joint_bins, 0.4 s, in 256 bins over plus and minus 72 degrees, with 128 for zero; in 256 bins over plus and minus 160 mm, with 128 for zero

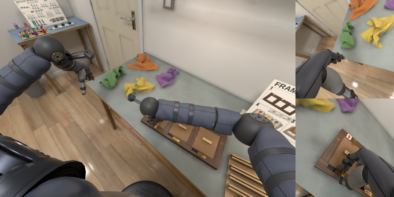R joints 70 -1 -95 92 45 -95 109, 444 110 53, -17 5 -98, 95 -25 -18, 21, tips 15 29 125, 24 65 126, 6 65 125, -10 40 66, -21 39 60. L joints 1 74 16 123 62 -95 48, 423 437 227, -14 -6 -99, -90 -40 16, 96, tips 15 12 123, 21 -106 124, 4 -106 125, -13 -107 122, -28 -104 102. Torso joints 664. Base. Camera 124 28 612, 62 23 -75, 35 -94 0

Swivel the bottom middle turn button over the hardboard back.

129 128 129 128 129 127 128 55 128 128 128 128 128 128 128 127 128 128 128 128 128 128 128 128 128 128 128 128 128 128 255 128 128 128 128 128 128 128 128 128 128 128 128 128 128 128 128 128 128 128
